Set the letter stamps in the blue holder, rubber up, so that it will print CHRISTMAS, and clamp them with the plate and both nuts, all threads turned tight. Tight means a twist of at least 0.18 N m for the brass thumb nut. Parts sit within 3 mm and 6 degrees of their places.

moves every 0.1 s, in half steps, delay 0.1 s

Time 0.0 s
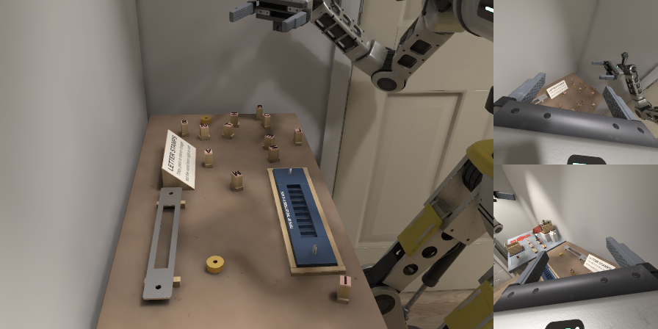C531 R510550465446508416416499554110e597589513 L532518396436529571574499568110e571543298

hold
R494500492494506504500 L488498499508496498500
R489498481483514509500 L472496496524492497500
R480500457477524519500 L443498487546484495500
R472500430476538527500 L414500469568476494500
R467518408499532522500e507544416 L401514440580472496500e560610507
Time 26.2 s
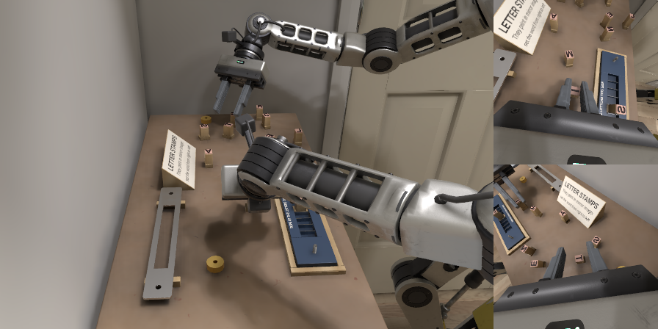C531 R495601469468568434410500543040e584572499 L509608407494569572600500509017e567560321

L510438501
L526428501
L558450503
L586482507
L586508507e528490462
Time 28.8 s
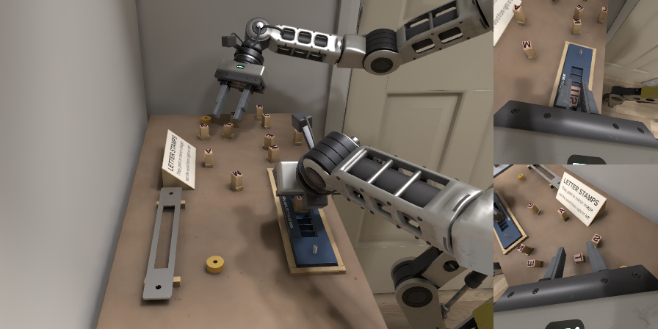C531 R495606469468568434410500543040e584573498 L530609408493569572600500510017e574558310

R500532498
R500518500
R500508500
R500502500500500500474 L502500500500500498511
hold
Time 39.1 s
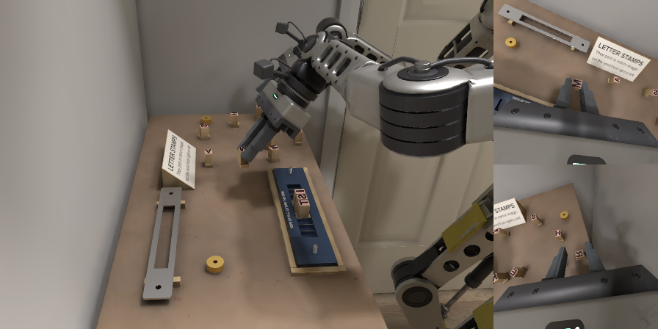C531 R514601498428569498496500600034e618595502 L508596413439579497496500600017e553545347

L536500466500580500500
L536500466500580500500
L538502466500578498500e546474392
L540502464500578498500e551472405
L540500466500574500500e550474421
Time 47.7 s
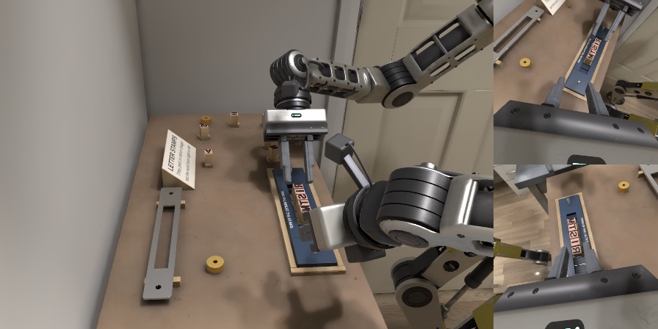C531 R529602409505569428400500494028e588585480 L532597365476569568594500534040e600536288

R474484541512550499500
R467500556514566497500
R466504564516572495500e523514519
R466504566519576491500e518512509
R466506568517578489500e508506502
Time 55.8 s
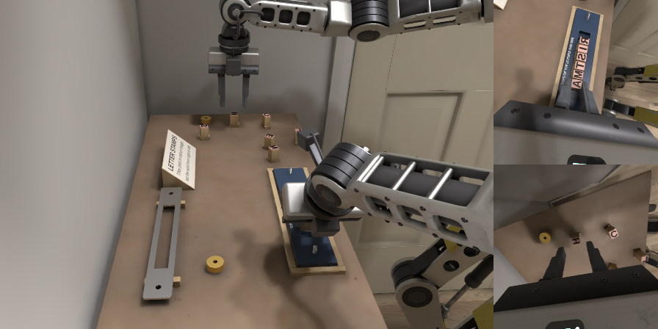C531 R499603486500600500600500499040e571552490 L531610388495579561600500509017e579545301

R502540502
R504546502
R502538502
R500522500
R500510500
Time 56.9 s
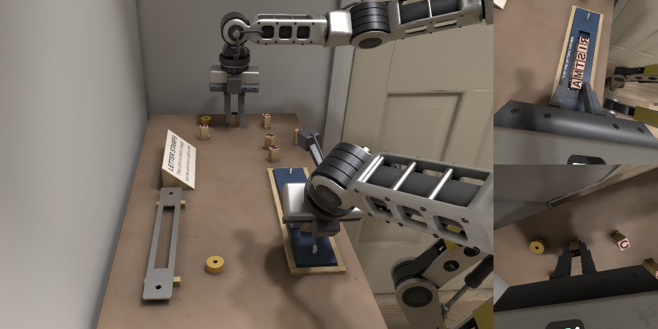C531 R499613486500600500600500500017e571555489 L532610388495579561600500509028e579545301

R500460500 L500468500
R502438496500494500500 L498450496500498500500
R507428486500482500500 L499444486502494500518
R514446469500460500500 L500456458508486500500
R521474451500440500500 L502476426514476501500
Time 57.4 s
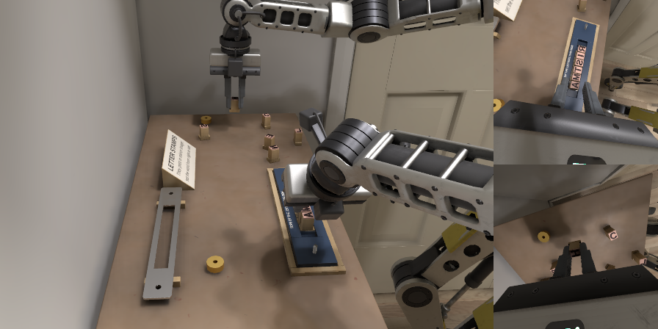C531 R500600484500600500600500509017e572553493 L531600386492578562599500512043e584541297

R523492441500428500500e508520502 L501488410516472503500
R525498439500422498500e506520496 L501492414516472505500
R525500439500420498500e504516494 L499496440510480505500
R525500439500420500500 L500498470504490502500
R525500439500422500500
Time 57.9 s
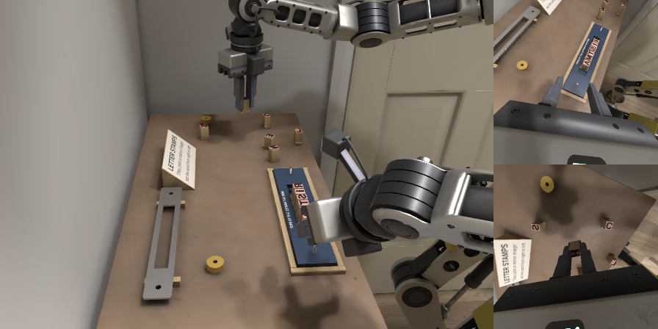C531 R507597467500600500565500576017e573557493 L532597366476570567594501534046e601537288

R525502439500422500500
R526502437498422498500
R525500439498422498500
R525498439500420500500
R525500439500420500500
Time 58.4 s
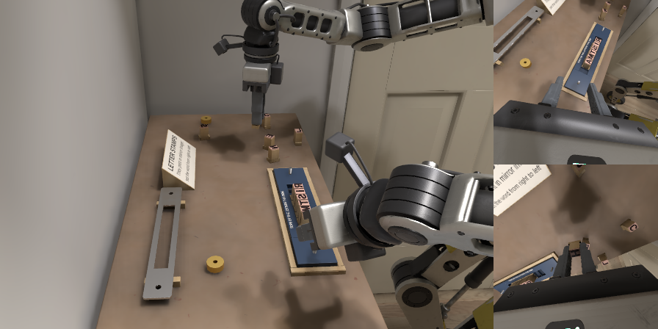C531 R514598452500600500504500600017e572558490 L532597366476570567594500534046e601537288

R525500439500422500500
R523500439500422500500
R524500437498420500500e493502474
R525500439498420500500
R525500439500422500500
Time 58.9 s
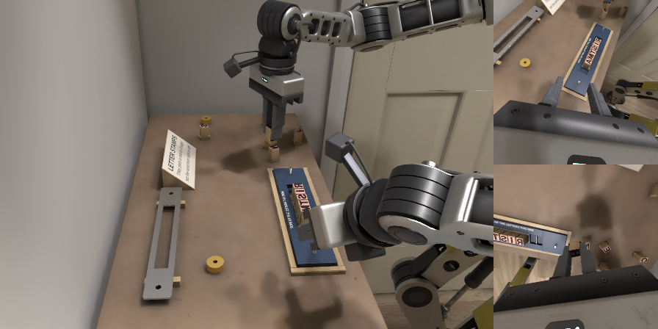C531 R520598435500600500435500576017e571557484 L532597366476570567594500534046e601537288

R525498439500422500500
R526502437500422500500
R525506441500422500500
R521514447500430500500
R516522457498444500500
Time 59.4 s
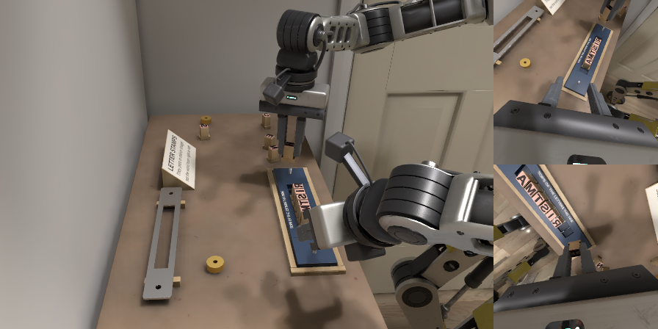C531 R528599418500600500400500508017e568555476 L532597366476570567594500534046e601537288

R512518473498466500500
R507510488500486500500
R502502498500496500500
hold
hold
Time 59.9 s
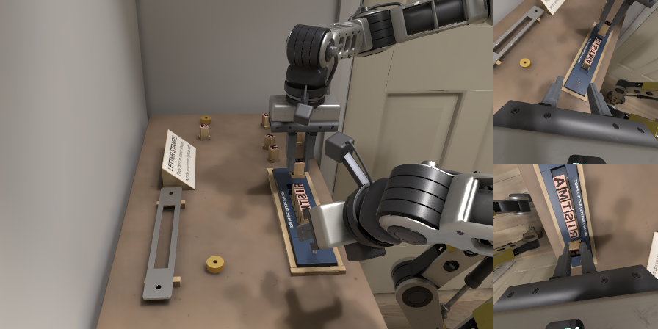C531 R529602414500600499400500492017e568556474 L532597366476570567594500534046e601537288

hold
R500494500
R498486500
R492478500
R480478499
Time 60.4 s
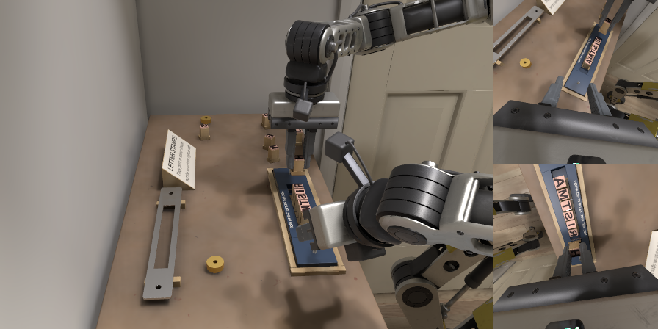C531 R529599414500600499400500492017e568554474 L532597366476570567594500534046e601537288

R450488501
R420500502
R414512501
R424522502
R454540503
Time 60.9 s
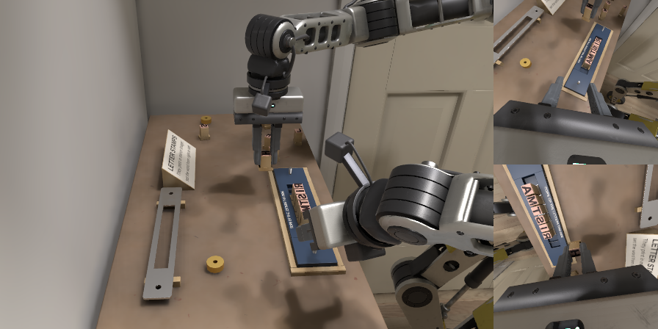C531 R510601414501600499400501492017e566547461 L532597366476570567594500534046e601537288

R482554501
R496556500 L500500500
R498550500
R500534500
R500520500
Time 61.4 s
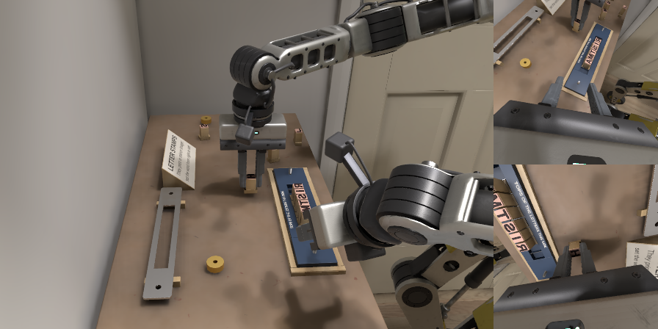C531 R509613414500600499400500492017e568551455 L532597366476570567594500534046e601537288

R500510500
hold
R500504500
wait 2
R500504500500500500515
hold
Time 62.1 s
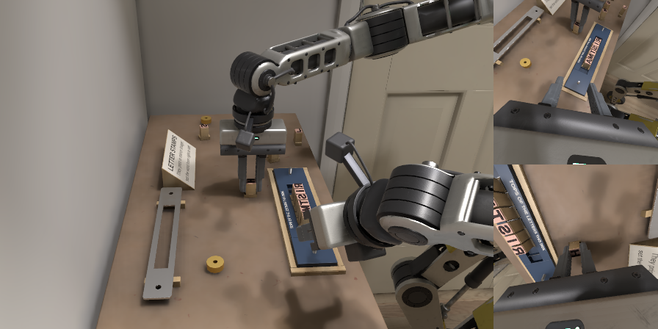C531 R509614415500600500400500492025e568551455 L532597366476570567594500534046e601537288

hold
hold
R500490500
R500476500
R500458500 L495500510
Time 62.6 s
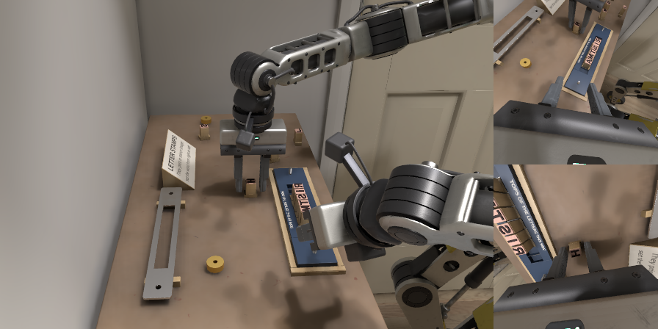C531 R509612415500600500400500492032e568550456 L532597366476570567594500534046e601537288

R500442502 L488502527502504500500
R495440518500500500508 L475504553502508500494
R488452543e494486536 L463508580500512500500e418516537
R480468571e493494546 L454508600500514500500
R473478595 L452508605500514500500
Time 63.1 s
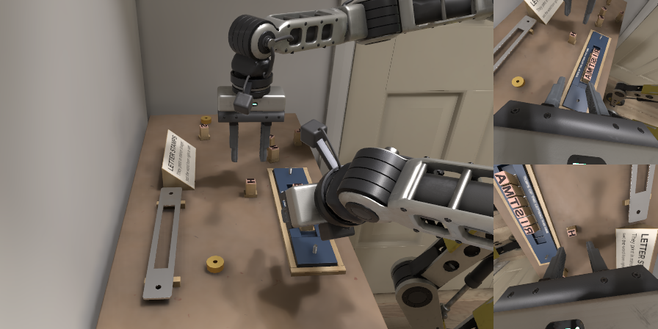C531 R506599423500600500400500492040e566546464 L524598382481569570597500526040e585541296

R470482606 L454508604500516500500
R470484610 L452508604500516500500
R473486597 L452508602500514500500
R478488573 L457508598500512500500
R488494543 L466506576500510500500
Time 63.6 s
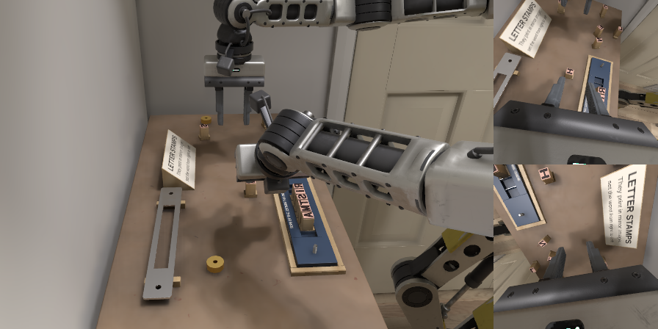C531 R499594449500600499400500492040e565543477 L511600410492569572599499512040e564547319

R495498520 L479502547502506502500
L489500521502502502500
hold
hold
hold
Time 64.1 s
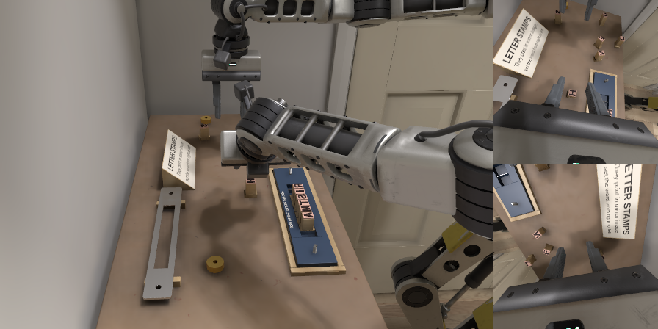C531 R498594451500600500400500492040e566542477 L508601416494569572600500509040e560549325

hold
L500514500
L500526502500502500500
L500538504
L500540504
L502532504
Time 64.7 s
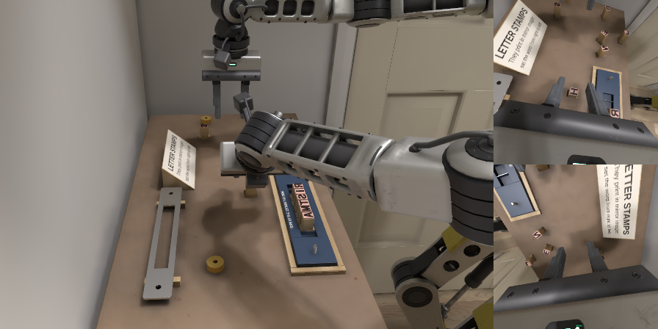C531 R498594451500600500400500492040e566542477 L508608417494569572600500508040e561553327

L500518502
L500508500
hold
hold
L500500500498500500474
hold
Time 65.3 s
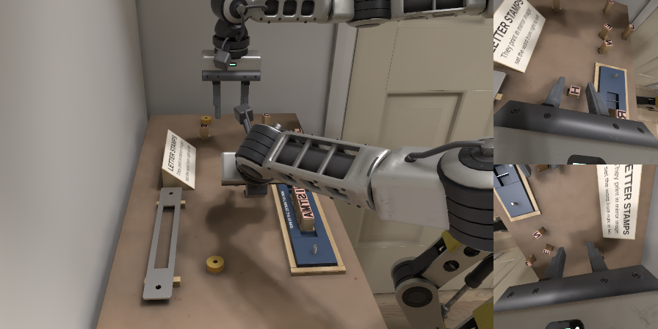C531 R498594451500600500400500492040e566542477 L508610417494569572600500508040e561554328

hold
hold
L500490500
L500470500
L506448498
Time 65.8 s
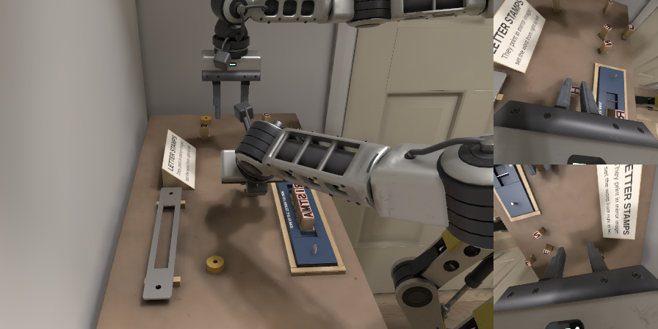C531 R498594451500600500400500492040e566542477 L509606417494569572600500508017e560552327

L516430499
L540436498
L574466498e519466453
L588496497e523478455
L578514496e522490463
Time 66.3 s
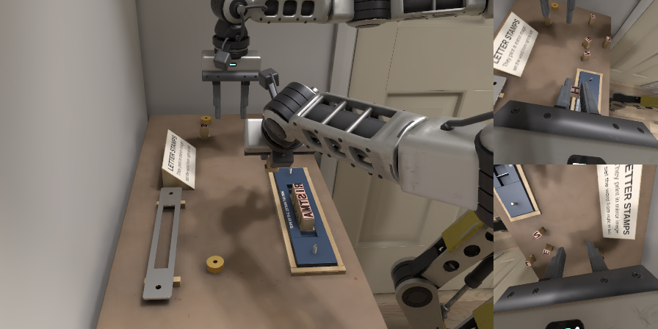C531 R498594451500600500400500492040e566542477 L522596417494569572600500508017e564544317

L552518499
R500500500 L522512499
L504504500
L500500500
hold
hold
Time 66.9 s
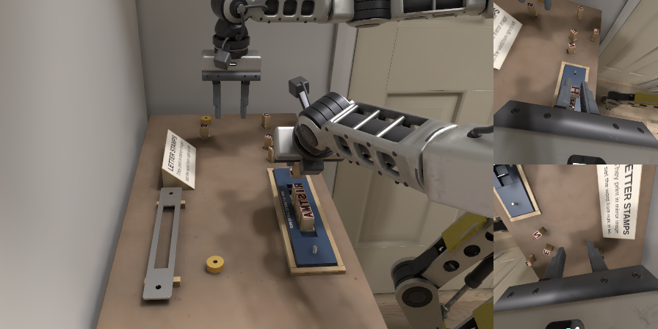C531 R498594451500600500400500492040e566542477 L529599416494569572600500508017e565543315

L500504500
L500510498502498500500
L500524498
L498536500
L498538502
L500532500
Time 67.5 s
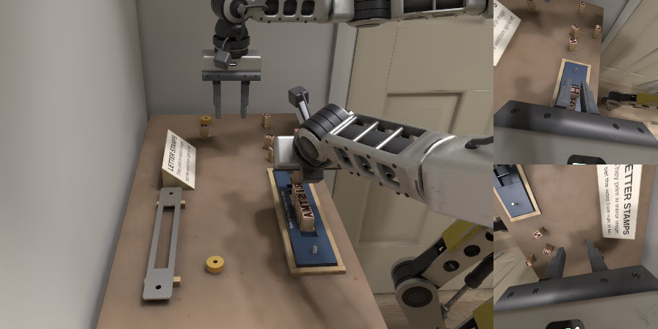C531 R498594451500600500400500492040e566542477 L529605416494569572600500509017e566547316

L502522500
L500516500
hold
L500502500
hold
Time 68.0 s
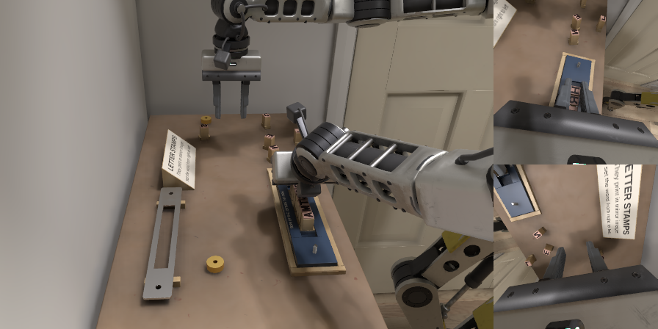C531 R498594451500600500400500492040e566542477 L529609416494569572600500509017e566549316

hold
L500500500500500500511
hold
hold
hold
L500492500
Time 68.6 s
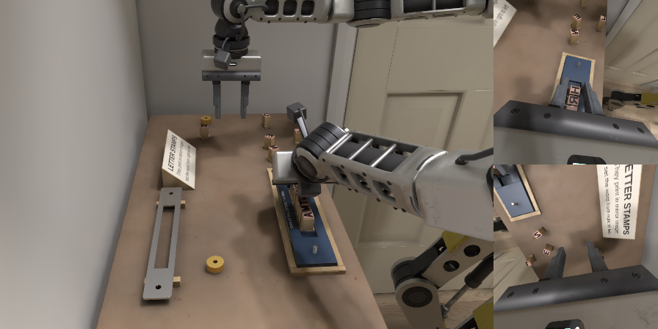C531 R498594451500600500400500492040e566542477 L529609416494569572600500509028e566549316

L500478500
L498456498500498500500
L496436498500494500500
L492422496500480500512
L484412491500462500500
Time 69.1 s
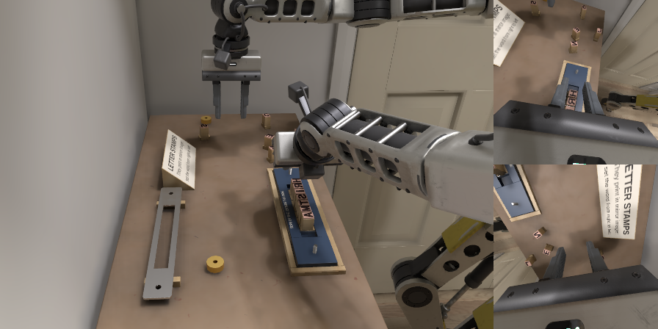C531 R498594451500600500400500492040e566542477 L528594415486569571598500519040e566542313

L481406487502450500500e511450479
L479402485502442500500e513478481
L475404481502440500500e506490492
L477416483504446500500
L483436487504458502500
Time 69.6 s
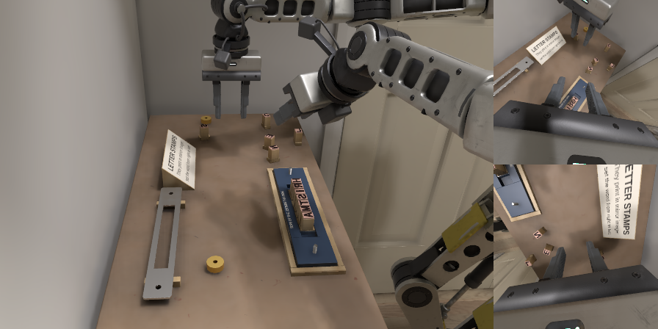C531 R498594451500600500400500492040e565542477 L522569411453567557577500564040e568534310

L490466493502478500500
hold
hold
L502502500500500500500
hold
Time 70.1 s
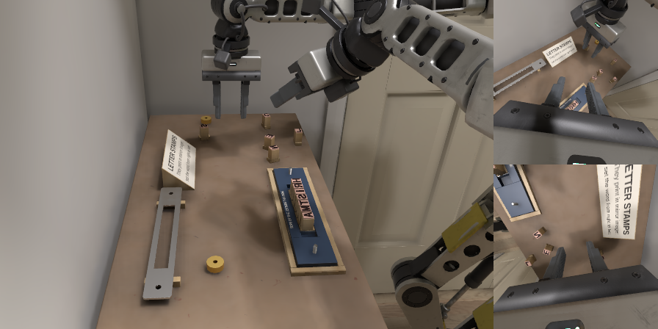C531 R498594451500600500400500492040e566542477 L521566410449567555573500568040e568533311

B501500501
B502500508
B503500520
R500500498 B505500534
R500500496 L500500498 B508500546
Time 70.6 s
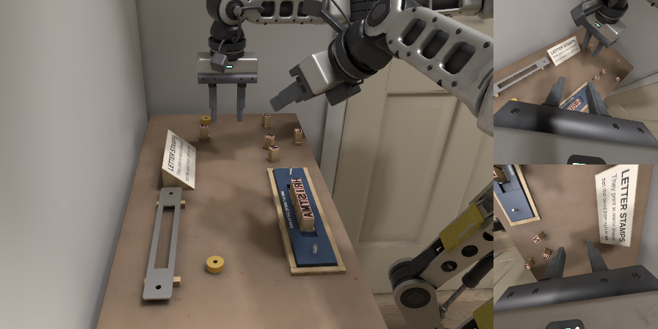C531 R495594443500600500401500487040e561542473 L520566404446567552569500572040e572533307

B510501556
R498500498 B511501564
L500500498 B512501571
L500500498 B512501575
R500500500 B512501576
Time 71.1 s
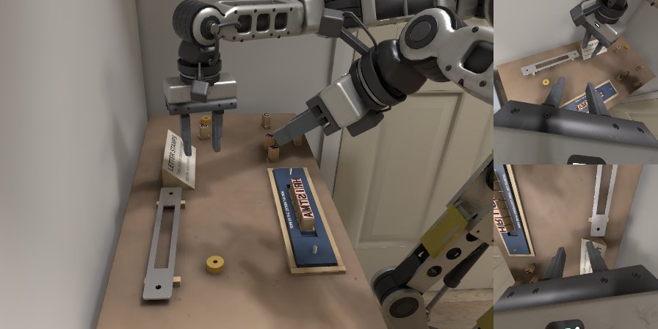C531 R486594405500600500407500463040e542542450 L520567373435567537550500587040e594533292

B512501575
R500500500 B512500571
B511500564
B510500556
B508501546
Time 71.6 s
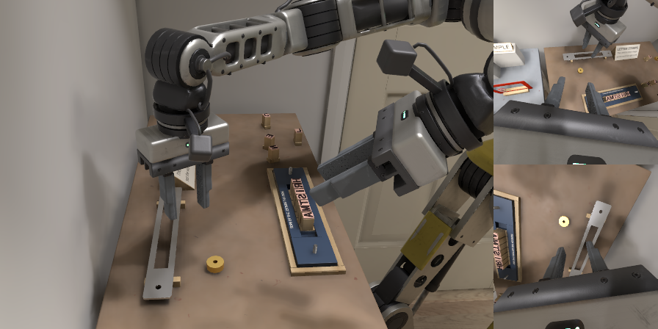C531 R486594366500600500420500441040e530542423 L528567343428567520526500597040e620533283

R500500502 B506501534
L500500502 B503500521
hold
R498500504 L498500504
hold
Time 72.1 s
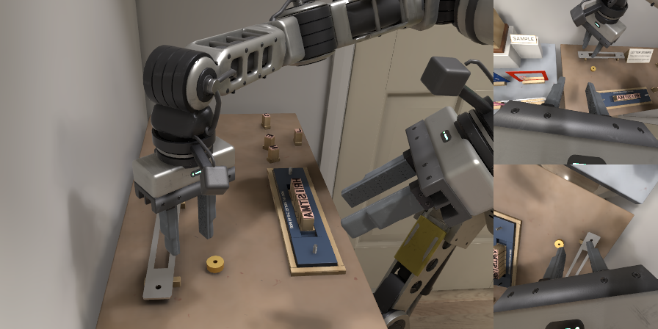C531 R488594356500600500424500435040e527542416 L531567336427567515519500598040e627533282

hold
hold
R499502514498514500500
R498502532494530502500
R495504556490550501500
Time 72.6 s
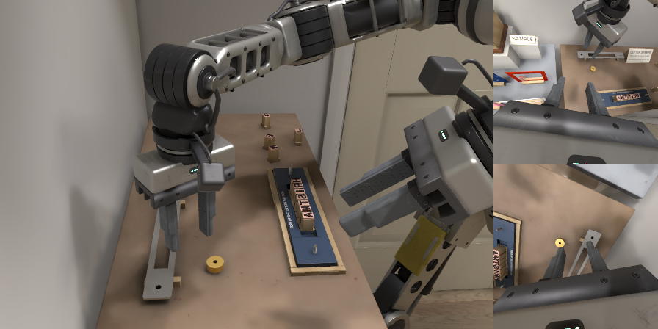C531 R488594359499600498417498444040e525544422 L531567336427567515519500598040e627533282

R496506574488568501500
R493508582486576503500
R493506584486578505500
R493506584488578505500
R493506584488578505500
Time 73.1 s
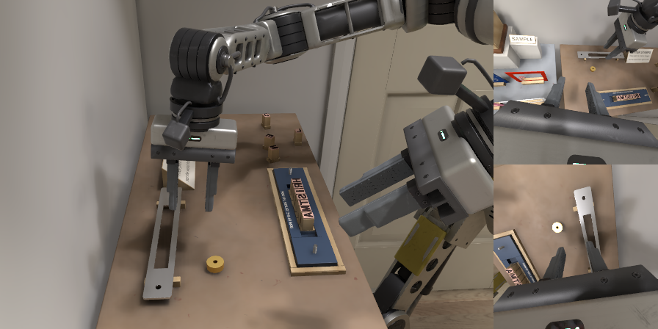C531 R486596382488599488402490516040e521553451 L531567336427567515519500598040e627533282

R493506584488578507500e515524589
R491506586487578509500
R491506588489578509500
R491506588491578510500
R491506588491576512500
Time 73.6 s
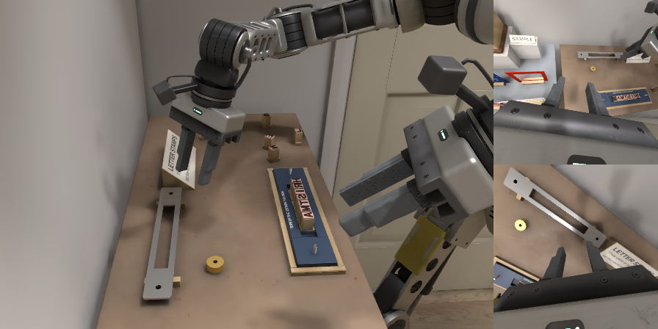C531 R483597404473596491433488573040e526557474 L531567336427567515519500598040e627533282

R491506590493576514500
R493506590493578514500
R493506592495578514500
R493506592495576516500
R495506594497576516500
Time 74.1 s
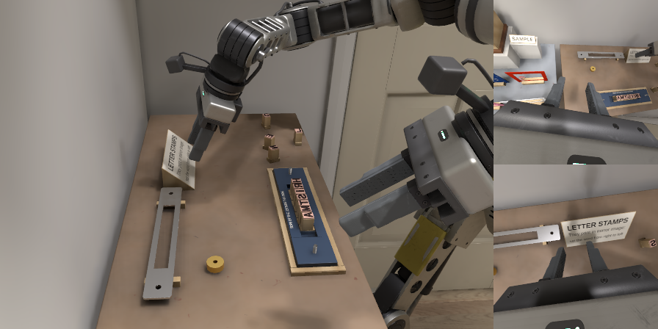C531 R481599428460591510499489599040e532557488 L531567336427567515519500598040e627533282

R497506594499576516500
R497506592501576516500
R497504592501576516500
R499504594503576516500
R501504594505576516500e505488514
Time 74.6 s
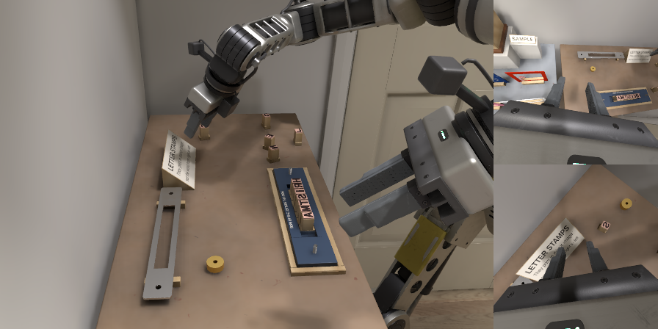C531 R481600453464585539565494575040e536556495 L531567336427567515519500598040e627533282

R501506590507574516500e501486510
R502504578507564514500e500484508
R503502562505550510500e498486504
R502500536504530506500
hold
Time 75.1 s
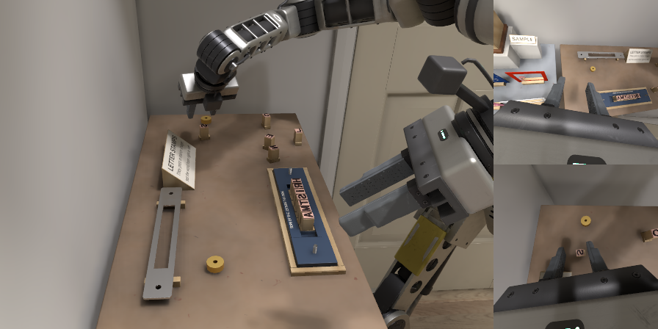C531 R481601472480579558595500532040e536553497 L531567336427567515519500598040e627533282

R500500502
R500500500
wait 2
R498500498498488498500
R496502498494470498500
R494502496490450495500
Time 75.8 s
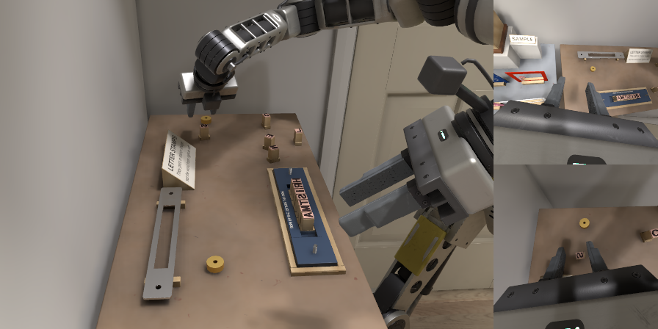C531 R481601472477580556592500538040e538551499 L531567336427567515519500598040e627533282

R494502494488434491500
R494502492489424489500
R497502490489422487500
R499502490489422485500
R499502490491422485500
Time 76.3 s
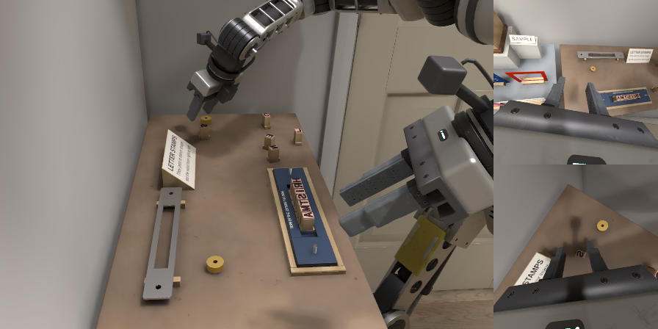C531 R480602470458587526551499586040e548538512 L531567336427567515519500598040e627533282

R501500490495422486500
R502502492497422484500
R502502494499422484500
R504502494503422484500
R506500494505422484500
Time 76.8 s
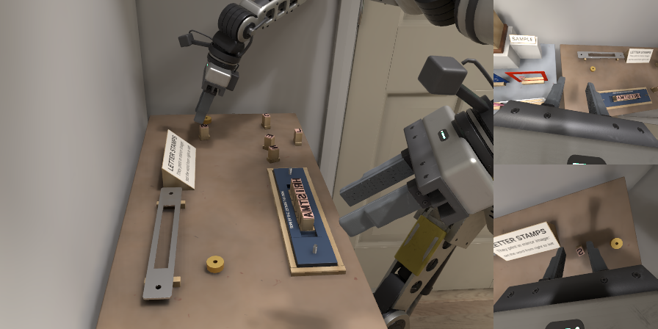C531 R480602468465594494481500598040e553531515 L531567336427567515519500598040e627533282

R506500494507422484500
R506500498509422486500
R506502500511420489500
R506502500513420491500
R506502502515422491500
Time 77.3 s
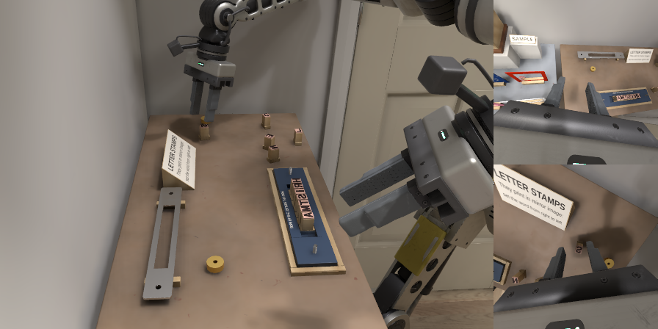C531 R482602467487598484421500561040e549537513 L531567336427567515519500598040e627533282

R506500504516422493500
R504500504516422497500
R502502504516422499500
R502502504516426499500
R502500504514442501500
